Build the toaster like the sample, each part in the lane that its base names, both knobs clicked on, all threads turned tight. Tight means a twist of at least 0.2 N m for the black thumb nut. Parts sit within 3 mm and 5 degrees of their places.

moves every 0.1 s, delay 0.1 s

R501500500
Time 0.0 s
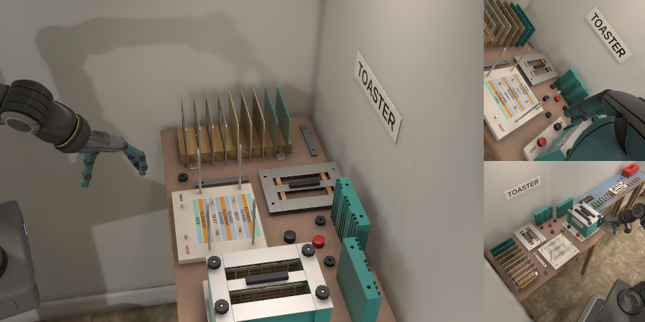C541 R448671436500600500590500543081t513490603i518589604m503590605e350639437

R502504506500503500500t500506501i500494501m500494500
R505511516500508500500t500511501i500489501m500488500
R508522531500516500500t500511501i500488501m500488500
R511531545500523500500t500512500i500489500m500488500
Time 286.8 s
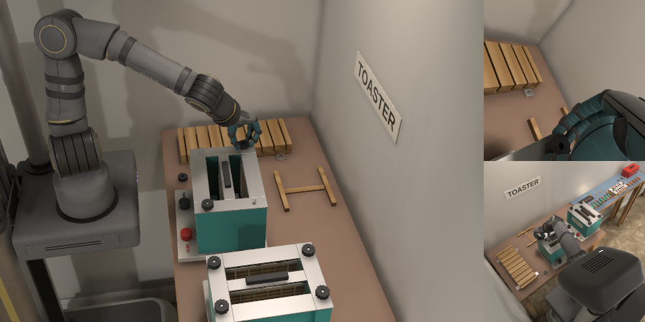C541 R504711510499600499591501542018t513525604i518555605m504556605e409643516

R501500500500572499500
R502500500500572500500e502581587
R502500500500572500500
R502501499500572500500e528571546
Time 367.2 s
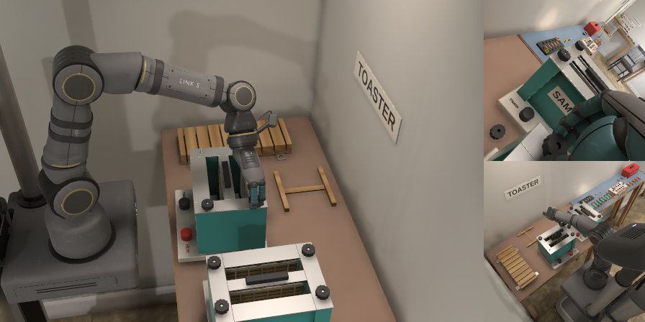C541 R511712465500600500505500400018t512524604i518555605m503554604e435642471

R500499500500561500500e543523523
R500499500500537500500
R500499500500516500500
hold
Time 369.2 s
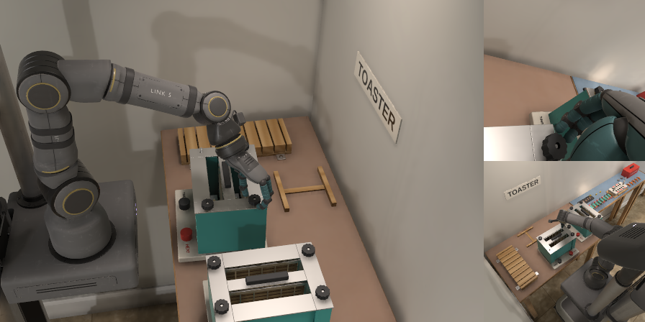C541 R511711465499600500590501455033t513516604i518562605m503561605e415638457

R502499499500436499500e487506463
R502498498500438498500
R502498498499435499500
R501499499499431499500e524531420
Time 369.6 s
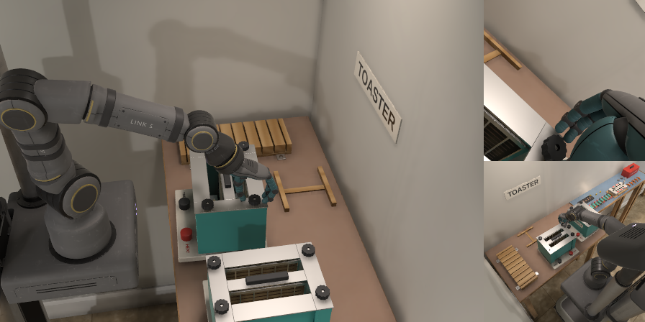C541 R511710465501600500596500528033t513516604i518562605m503561605e413641442

R501502499499427500500
R501505499500426501500
R501505499499425501500
R501504500499425501500
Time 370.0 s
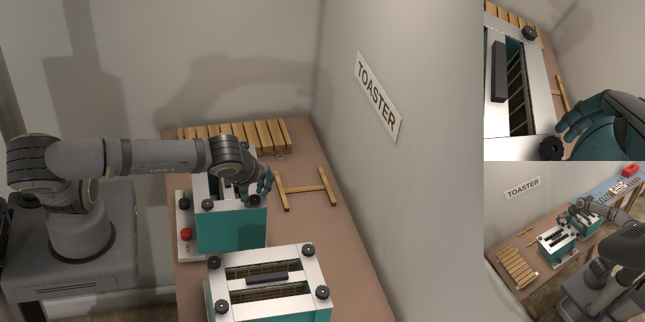C541 R511710464501600500542500591033t513516604i518562605m503561605e428657417

R501503500499425500500
R501503501500435500500
R500502501500457500500
hold
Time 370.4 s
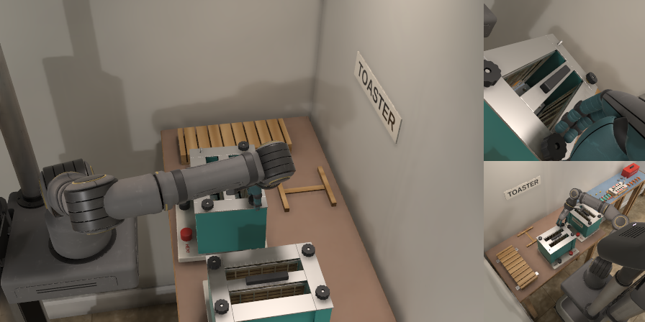C541 R512712465501600500468500595033t513516604i518562605m503561605e449670416

R499499500
hold
hold
R501500499500501501500t500502500i500499500m500499500
R501500499500503501500t500506500i500495500m500495500
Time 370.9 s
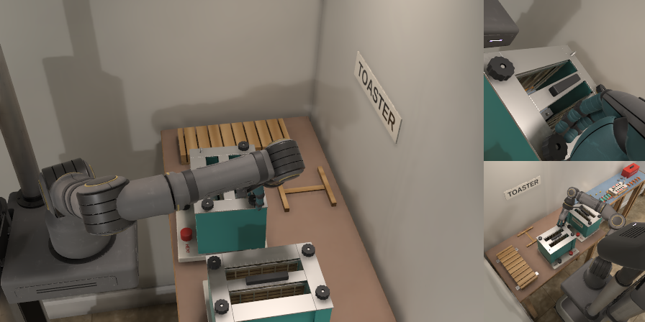C541 R511711465501600500463500593033t513517604i518562605m503561605e450671417

hold
R500500500500504500500t500505500i500495500m500495500
R500499500500504500500t500504500i500495500m500496500
R500499500500505500500i500498500m501499500
